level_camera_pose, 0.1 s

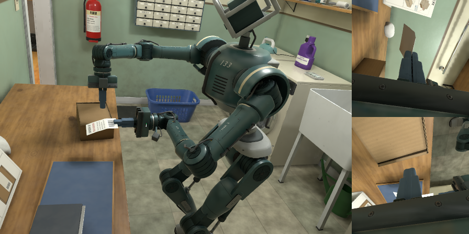R -230 508 1029, 8 97 -23, 95 0 32, 0. L -151 521 921, -95 0 -31, 0 -100 0, 0. Base. Camera 1463, 6 45 89, 99 -14 0
R443627507508597477595500532000 L462630480405500469500400500000 B500500500

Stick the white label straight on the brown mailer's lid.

B502468504
